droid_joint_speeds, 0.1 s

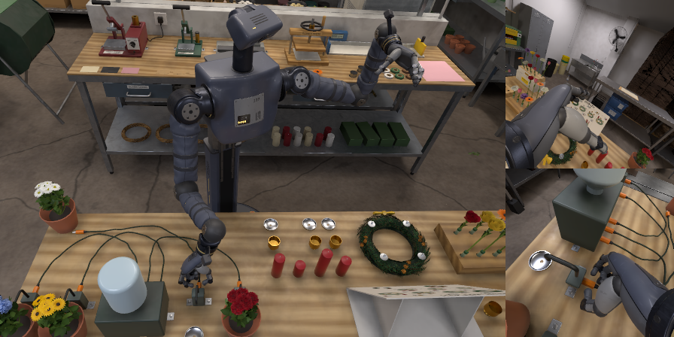R joints 13 10 3 102 -18 -106 112, 507 -373 54, 43 9 -90, -39 -88 -28, 16, tips 16 26 107, 17 70 108, 7 45 70, -10 41 62, -21 40 56. L joints 29 66 45 119 94 -88 72, 387 381 605, 48 -78 -40, -88 -44 -20, 96, tips 15 12 123, 21 -106 124, 4 -106 125, -13 -107 122, -28 -104 102. Torso joints 796. Base. Camera 992 -515 1114, -60 38 -71, 48 88 7

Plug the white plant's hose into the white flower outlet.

[-0.17, 0.04, 0.13, 0.42, -0.16, -0.30, 0.06, 0.83, 0.000, 0.000, 0.000, 0.000, 0.000, 0.000, 0.000, -0.002, 0.017, 0.000, -0.016, 0.001, 0.004, -0.005, 0.013, 0.00, 0.00, 0.00, 0.00, 0.00, 0.00, 0.00, 0.00, 0.000, 0.000, 0.000, 0.000, 0.000, 0.000, 0.000, 0.000, 0.000, 0.000, 0.000, 0.000, 0.000, 0.000, 0.000, 0.000, 0.000, 0.000, 0.00]
